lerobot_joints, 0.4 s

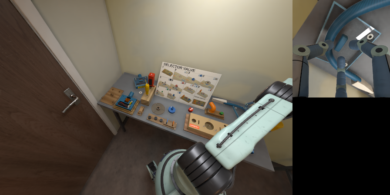R joints 86 65 50 8 65 -146, 23 -684 50, 0 0 -100, 56 83 0, 34, tips 0 -25 146, 21 13 146, -22 12 147. Torso joints 285. Base. Camera 40 176 690, 56 -28 -78, -45 -89 0
{"j1.pos": 86.3, "j2.pos": 64.6, "j3.pos": 50.1, "j4.pos": 8.0, "j5.pos": 64.8, "j6.pos": -145.7, "grip.pos": 24, "thumb_x.pos": 0.0, "thumb_y.pos": -24.8, "thumb_z.pos": 146.2, "index_x.pos": 21.4, "index_y.pos": 12.7, "index_z.pos": 146.2, "middle_x.pos": -21.8, "middle_y.pos": 12.5, "middle_z.pos": 146.7, "t1.pos": 284.7, "forward.pos": 0.0, "left.pos": 0.0, "turn_left.pos": 0.0}

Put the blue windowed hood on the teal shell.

{"j1.pos": 86.1, "j2.pos": 64.9, "j3.pos": 52.7, "j4.pos": 8.2, "j5.pos": 61.8, "j6.pos": -146.0, "grip.pos": 24, "thumb_x.pos": 0.0, "thumb_y.pos": -24.7, "thumb_z.pos": 146.3, "index_x.pos": 21.7, "index_y.pos": 12.9, "index_z.pos": 146.3, "middle_x.pos": -21.3, "middle_y.pos": 12.5, "middle_z.pos": 147.2, "t1.pos": 284.7, "forward.pos": 0.1, "left.pos": 0.2, "turn_left.pos": 0.0}
